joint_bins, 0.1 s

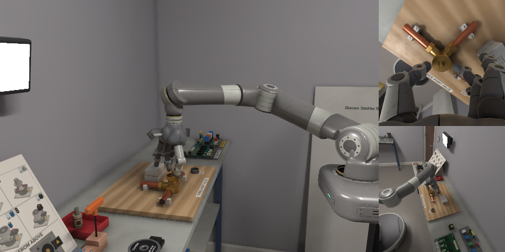R joints 48 74 91 83 142 -111 -54, 688 -44 975, 3 2 -100, 59 -81 0, 50, tips 0 -38 175, 30 95 176, 0 36 178, -30 96 176. Torso joints 723. Base. Camera 443 1036 1379, 16 -96 -21, -99 -16 -1

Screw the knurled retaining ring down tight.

135 129 136 133 122 135 131 135 128 121 128 128 130 127 128 134 128 128 133 125 129 128 128 128
